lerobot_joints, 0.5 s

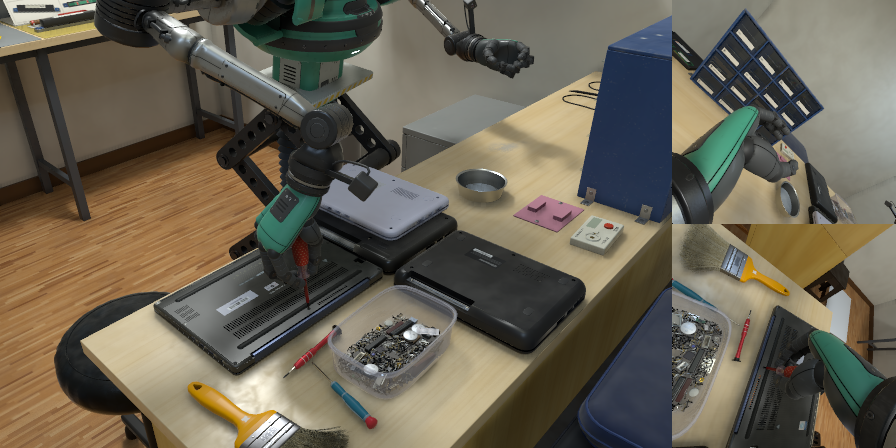R joints 35 99 -49 105 -100 84 -54, 335 -530 82, 3 31 -95, -44 -85 -29, 9, tips 15 33 124, 24 57 125, 6 56 124, -10 44 56, -22 42 50. L joints -66 59 31 137 41 22 95, 363 212 207, 37 -93 -2, -93 -36 -3, 42, tips 15 -18 124, 23 -75 126, 6 -75 125, -10 -40 66, -21 -39 60. Torso joints 229. Base. Camera 765 -1092 584, -47 72 -51, 84 54 -2
{"right_j1.pos": 35.0, "right_j2.pos": 98.7, "right_j3.pos": -48.6, "right_j4.pos": 104.5, "right_j5.pos": -100.3, "right_j6.pos": 84.2, "right_j7.pos": -54.2, "right_grip.pos": 9, "right_thumb_x.pos": 14.7, "right_thumb_y.pos": 32.7, "right_thumb_z.pos": 124.3, "right_index_x.pos": 23.9, "right_index_y.pos": 57.5, "right_index_z.pos": 125.2, "right_middle_x.pos": 5.6, "right_middle_y.pos": 55.9, "right_middle_z.pos": 124.4, "right_ring_x.pos": -10.1, "right_ring_y.pos": 44.2, "right_ring_z.pos": 55.9, "right_little_x.pos": -21.6, "right_little_y.pos": 42.3, "right_little_z.pos": 50.4, "left_j1.pos": -65.9, "left_j2.pos": 58.6, "left_j3.pos": 30.9, "left_j4.pos": 137.4, "left_j5.pos": 40.9, "left_j6.pos": 22.2, "left_j7.pos": 94.8, "left_grip.pos": 44, "left_thumb_x.pos": 14.5, "left_thumb_y.pos": -18.1, "left_thumb_z.pos": 124.5, "left_index_x.pos": 23.2, "left_index_y.pos": -74.8, "left_index_z.pos": 125.6, "left_middle_x.pos": 5.9, "left_middle_y.pos": -74.9, "left_middle_z.pos": 125.4, "left_ring_x.pos": -10.2, "left_ring_y.pos": -40.4, "left_ring_z.pos": 66.1, "left_little_x.pos": -21.4, "left_little_y.pos": -38.8, "left_little_z.pos": 59.6, "t1.pos": 228.7, "forward.pos": 0.0, "left.pos": 0.0, "turn_left.pos": 0.0}

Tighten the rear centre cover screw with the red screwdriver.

{"right_j1.pos": 35.3, "right_j2.pos": 95.7, "right_j3.pos": -47.3, "right_j4.pos": 100.3, "right_j5.pos": -94.7, "right_j6.pos": 89.4, "right_j7.pos": -36.5, "right_grip.pos": 1, "right_thumb_x.pos": 14.6, "right_thumb_y.pos": 48.5, "right_thumb_z.pos": 119.4, "right_index_x.pos": 22.1, "right_index_y.pos": 49.3, "right_index_z.pos": 122.1, "right_middle_x.pos": 5.6, "right_middle_y.pos": 50.1, "right_middle_z.pos": 121.7, "right_ring_x.pos": -9.9, "right_ring_y.pos": 43.6, "right_ring_z.pos": 55.7, "right_little_x.pos": -21.2, "right_little_y.pos": 42.4, "right_little_z.pos": 50.5, "left_j1.pos": -65.7, "left_j2.pos": 58.6, "left_j3.pos": 30.8, "left_j4.pos": 137.5, "left_j5.pos": 41.0, "left_j6.pos": 21.9, "left_j7.pos": 94.7, "left_grip.pos": 44, "left_thumb_x.pos": 14.6, "left_thumb_y.pos": -18.2, "left_thumb_z.pos": 124.5, "left_index_x.pos": 23.2, "left_index_y.pos": -74.9, "left_index_z.pos": 125.5, "left_middle_x.pos": 5.9, "left_middle_y.pos": -75.0, "left_middle_z.pos": 125.4, "left_ring_x.pos": -10.2, "left_ring_y.pos": -40.5, "left_ring_z.pos": 65.6, "left_little_x.pos": -21.1, "left_little_y.pos": -38.8, "left_little_z.pos": 59.6, "t1.pos": 228.5, "forward.pos": 0.0, "left.pos": 0.0, "turn_left.pos": 0.0}
